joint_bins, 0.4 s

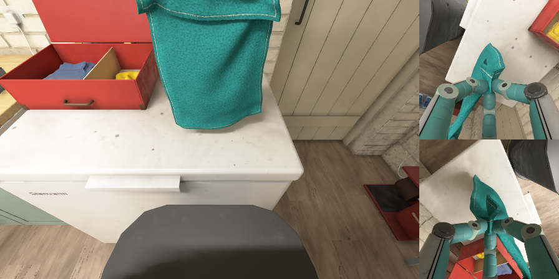R joints 145 12 -114 61 -88 133 57, 467 -87 360, 5 5 -100, -50 87 2, 5, tips 0 -11 143, 8 6 142, -9 7 143. L joints 145 13 -112 61 -90 134 57, 466 88 360, 5 -5 -100, 50 87 -2, 5, tips 0 12 143, 8 -4 142, -9 -5 142. Torso joints 218. Base. Head 0 48. Camera 104 0 401, 67 0 -75, 0 -100 0

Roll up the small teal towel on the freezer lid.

134 137 137 151 133 124 147 18 128 128 128 128 128 128 128 128 128 133 136 136 149 133 126 146 18 128 128 128 128 128 128 128 128 128 128 128 128 128 128 128
